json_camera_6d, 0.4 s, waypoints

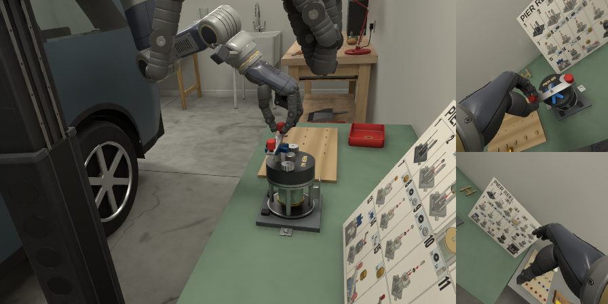R 5 -68 245, 8 91 42, 99 -4 -11, 96, tips 15 -12 123, 21 106 124, 4 106 125, -13 107 122, -28 104 102. L 111 -56 712, 11 91 41, -95 -2 31, 9, tips 14 -35 125, 24 -58 125, 5 -60 126, -10 -43 56, -22 -42 51. Base. Camera 1288, -8 -91 -42
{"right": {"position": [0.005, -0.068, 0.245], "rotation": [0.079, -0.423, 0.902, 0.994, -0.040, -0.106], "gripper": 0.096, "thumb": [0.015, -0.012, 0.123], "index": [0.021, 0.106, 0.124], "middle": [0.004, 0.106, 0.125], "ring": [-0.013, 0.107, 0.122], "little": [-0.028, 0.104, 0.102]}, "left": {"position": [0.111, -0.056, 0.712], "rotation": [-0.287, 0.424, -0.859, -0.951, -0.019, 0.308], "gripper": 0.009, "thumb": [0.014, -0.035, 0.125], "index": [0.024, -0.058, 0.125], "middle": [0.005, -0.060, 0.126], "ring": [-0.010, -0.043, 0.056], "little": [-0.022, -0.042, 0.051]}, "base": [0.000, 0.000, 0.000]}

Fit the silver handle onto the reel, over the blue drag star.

{"right": {"position": [0.005, -0.068, 0.245], "rotation": [0.079, -0.423, 0.902, 0.994, -0.040, -0.106], "gripper": 0.096, "thumb": [0.015, -0.012, 0.123], "index": [0.021, 0.106, 0.124], "middle": [0.004, 0.106, 0.125], "ring": [-0.013, 0.107, 0.122], "little": [-0.028, 0.104, 0.102]}, "left": {"position": [0.108, -0.070, 0.705], "rotation": [-0.287, 0.424, -0.859, -0.951, -0.020, 0.308], "gripper": 0.025, "thumb": [0.014, -0.025, 0.125], "index": [0.024, -0.069, 0.125], "middle": [0.005, -0.070, 0.126], "ring": [-0.010, -0.041, 0.060], "little": [-0.021, -0.040, 0.054]}, "base": [0.000, 0.000, 0.000]}
